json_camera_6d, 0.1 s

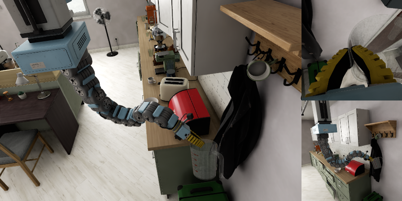R 246 208 887, 81 58 -2, -13 16 -98, 1. Base. Camera 2041, -11 -78 -62
{"arm": {"position": [0.246, 0.208, 0.887], "rotation": [0.565, -0.799, -0.206, -0.133, 0.159, -0.978], "gripper": 0.001}, "base": [0.000, 0.000, 0.000]}

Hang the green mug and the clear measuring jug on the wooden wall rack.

{"arm": {"position": [0.258, 0.170, 0.850], "rotation": [0.555, -0.827, -0.091, -0.085, 0.052, -0.995], "gripper": 0.000}, "base": [0.000, 0.000, 0.000]}
